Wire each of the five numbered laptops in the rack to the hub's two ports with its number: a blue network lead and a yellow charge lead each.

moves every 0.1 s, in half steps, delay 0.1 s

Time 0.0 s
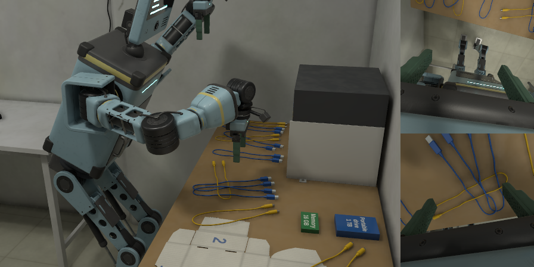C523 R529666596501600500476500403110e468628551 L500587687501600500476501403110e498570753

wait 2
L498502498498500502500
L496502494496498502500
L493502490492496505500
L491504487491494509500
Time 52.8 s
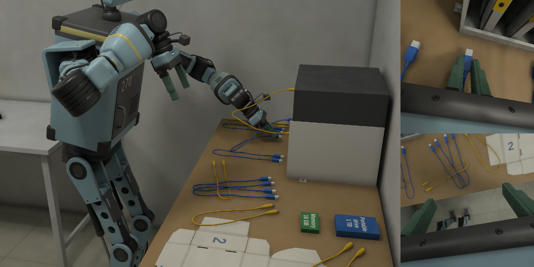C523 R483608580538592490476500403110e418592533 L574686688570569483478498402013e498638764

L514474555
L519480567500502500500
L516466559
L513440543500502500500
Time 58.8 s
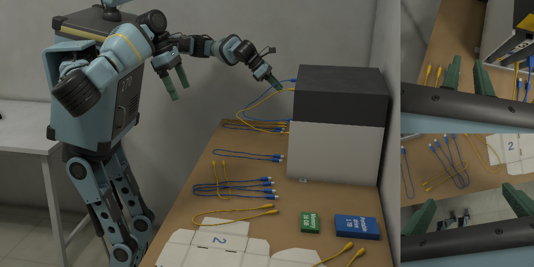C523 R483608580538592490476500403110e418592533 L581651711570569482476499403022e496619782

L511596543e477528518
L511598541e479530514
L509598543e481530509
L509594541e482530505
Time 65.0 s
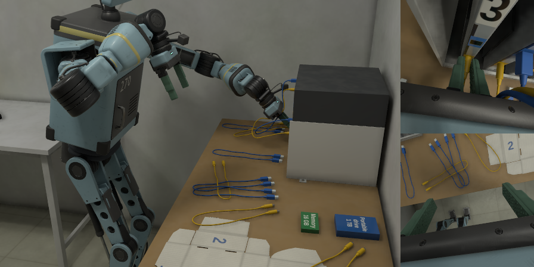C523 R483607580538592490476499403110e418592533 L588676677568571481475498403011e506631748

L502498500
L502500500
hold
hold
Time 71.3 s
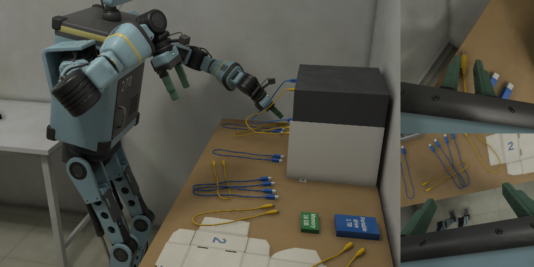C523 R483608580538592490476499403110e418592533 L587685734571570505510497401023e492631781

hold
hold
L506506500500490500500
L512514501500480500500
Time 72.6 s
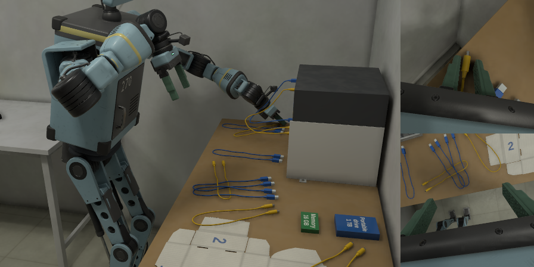C523 R483608580538592490476499403110e418592533 L590693734569570518528497404022e495637772

hold
L500500500500500500500
hold
L498496500500502500500
L496470500500510500500
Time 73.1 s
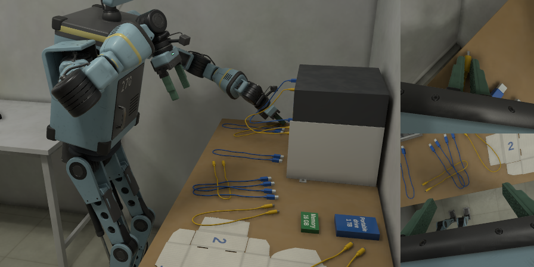C523 R483608580538592490476499403110e418592533 L590693734569570518528498404011e495637772

L494442496500516500500e497466536
L491416483500520500500
L487406465500522500500
L485404451500520500500
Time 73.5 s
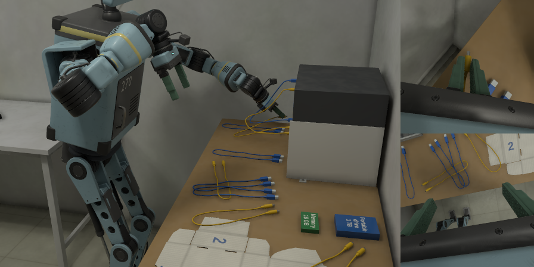C523 R483608580538592490476499403110e418592533 L588677731571570508513498401011e494629779

L484406445500520502500
L484406443500518502500e514462501
L484406445500518500500e516460497
L484406445500518500500
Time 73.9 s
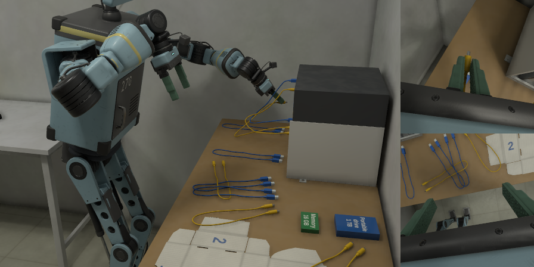C523 R483608580538592490476499403110e418592533 L584657719572570498499498400011e497622780

L484406445498518500500
L484406443498518500500
L482406441500518500500
L481412435500518500500
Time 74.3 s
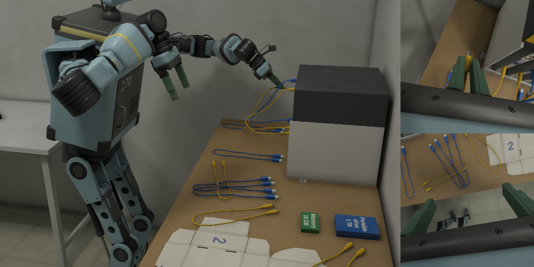C523 R483608580538592490476499403110e418592533 L581639709571569490488498401011e501615776

L481420425500516500500e527464460
L482436413500512500500e532466446
L481452405500508500500
L481472397
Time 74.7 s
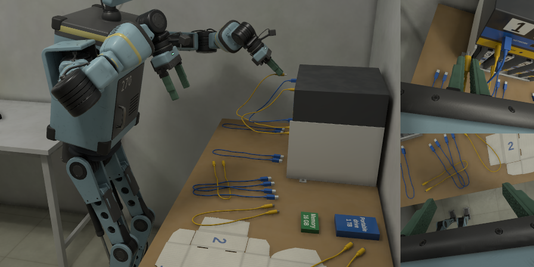C523 R483608580538592490476499403110e418592533 L576624692570570482477498403011e507609765

L480482393500502500500
L480492391
L483496395e516488411
L487504401500500498500e510488415
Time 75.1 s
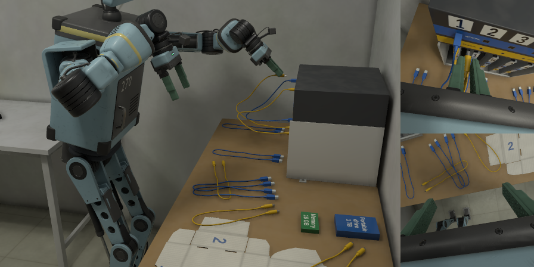C523 R483608580538592490476499403110e418592533 L572620669569570481476498403011e512607746

L492514412
L503540436
L517562459
L523570478
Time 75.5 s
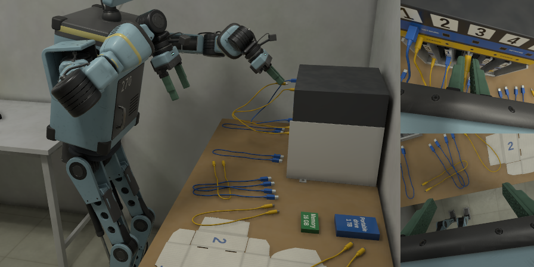C523 R483608580538592490476499403110e418592533 L572626652569570482476498403011e512609733

L521556490
L512532497
hold
hold
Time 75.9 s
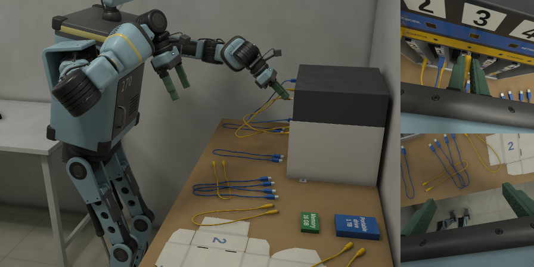C523 R483608580538592490476499403110e418592533 L576636650569570481476498403011e512613731

hold
hold
hold
L506500500
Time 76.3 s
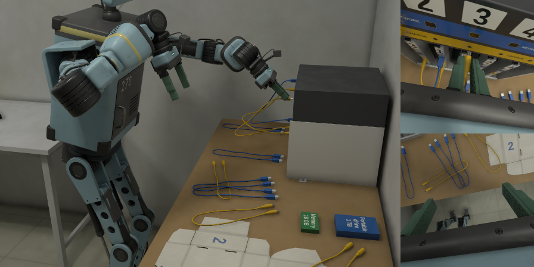C523 R483608580538592490476499403110e418592533 L576636650569570481476498403011e512613731

L512500499500502502500
L518500497
L520500495500500500500
L520500495
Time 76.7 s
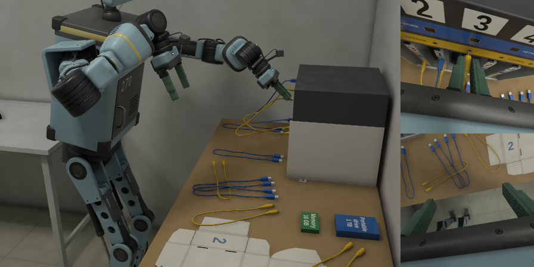C523 R483608580538592490476499403110e418592533 L579636650568570481475498403011e512612729

L524500494
L526500494
L524502496
L522502496
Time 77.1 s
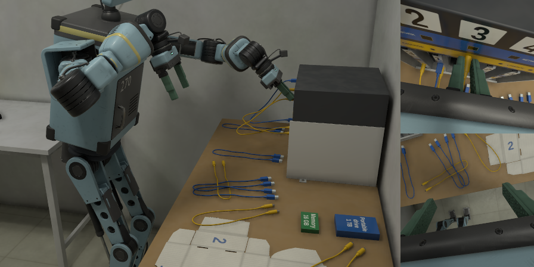C523 R482607581538592490476499403110e418592533 L580636649567571481475498403011e511612727

L520502497
L510500499
L502500502e501496512
hold
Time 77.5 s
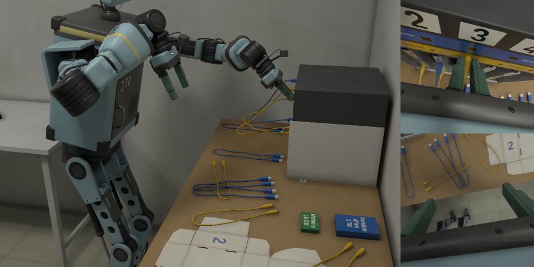C523 R483608580538592490476499403110e418592533 L581636649568571481475498403011e512612728

L502500500
hold
hold
L502500500500500500511
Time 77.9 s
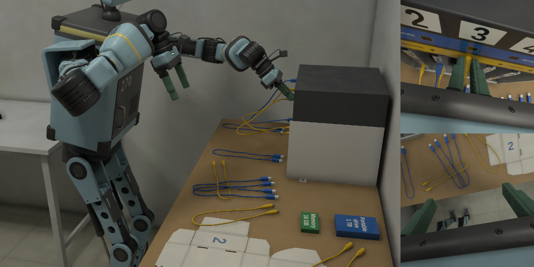C523 R483608580538592490476499403110e418592533 L581636649569570481475498403011e512611728

hold
hold
hold
L496496500
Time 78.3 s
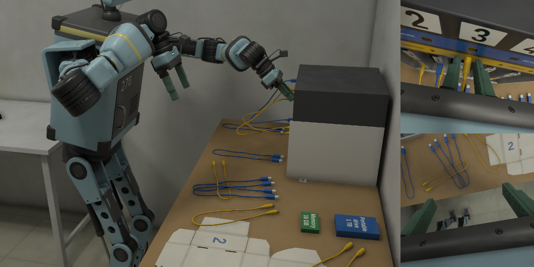C523 R483608580538592490476499403110e418592533 L581636649568570481475498403022e512611728

L476482506
L459464511
L455446513
L459438515500500498500
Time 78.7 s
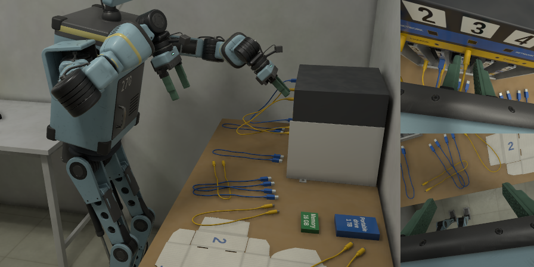C523 R483608580538592490476499403110e418592533 L574629651569570481475498403022e512609732

L473446520
L490462529500498500500
L503480546
L510492561e500496556
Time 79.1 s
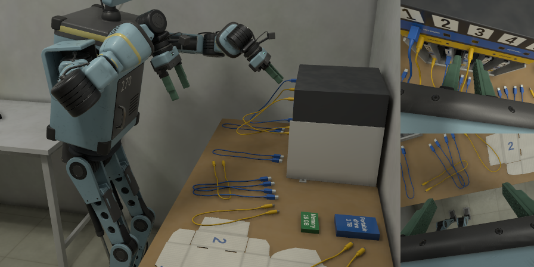C523 R483608580538592490476500403110e418592533 L570620657570569481476498403022e513606738

L514502583e495502575
L517504597e488506585
L517504603e482508589
L517510603e478510588
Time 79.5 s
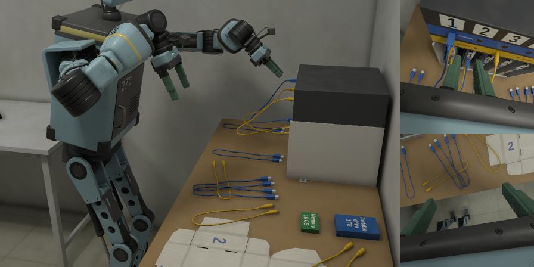C523 R483607580538592490476500403110e418592533 L574620677570569481476498403022e510607755

L517524599e474516586
L517538593500502500500e468520580
L512560579500502498500e465528571
L508578562498502496500e464534559
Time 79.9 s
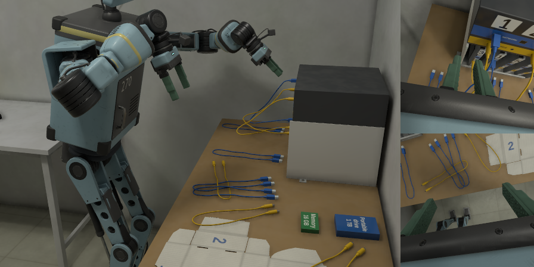C523 R483607580538592490476500403110e418592533 L577628697570568481475498403022e504611773

L505596542498502496500
L502600528500502496500
L500604522500504496500
L499604520500504494500
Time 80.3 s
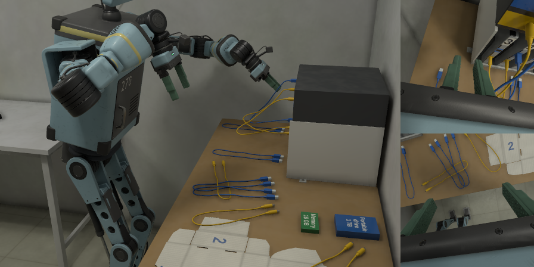C523 R483608580538592490476500403110e418592533 L577649704572566478473498404022e497621780

L500604522498502494500
L499602520498502496500e479534512
L499602520500504496500e480532507
L501600518500504494500e480536503
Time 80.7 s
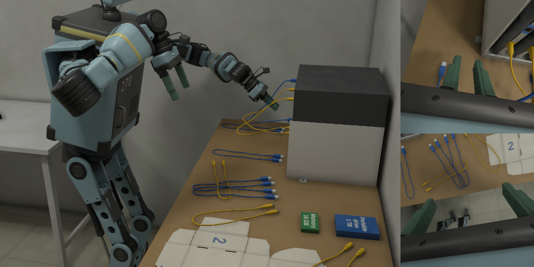C523 R483608580538592490476500403110e418592533 L578674709574563476470498405022e492629783

L499584516
L499560512498502498500
L498530506
L498512502
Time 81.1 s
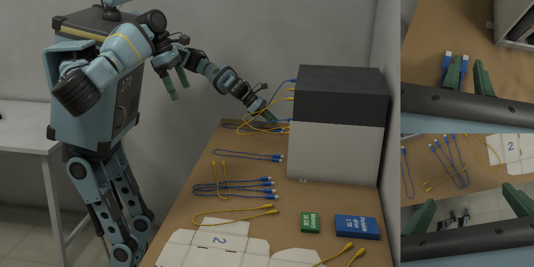C523 R483608580538592490476499403110e418592533 L578685711574562474469498405022e489634783

hold
hold
L508516497
L514532495502502498500
L512540495
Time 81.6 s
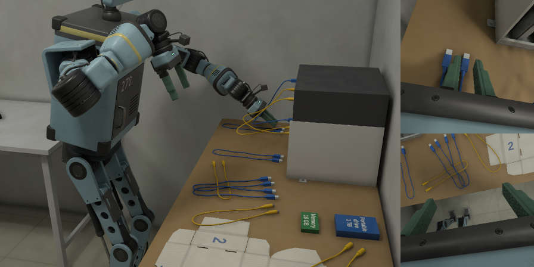C523 R483608580538592490476499403110e418592533 L579687710574562474469498405022e489636781

L508536495500502500500
L504520498
hold
hold
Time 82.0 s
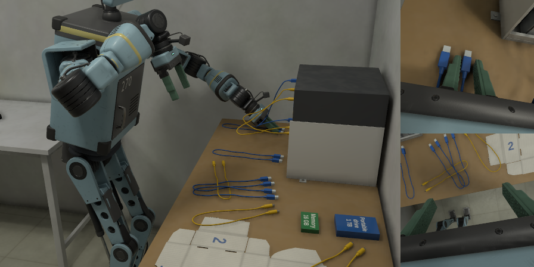C523 R483608580538592490476499403110e418592533 L580693710574562474468498405022e489638779

L500500500500500500478
hold
hold
hold
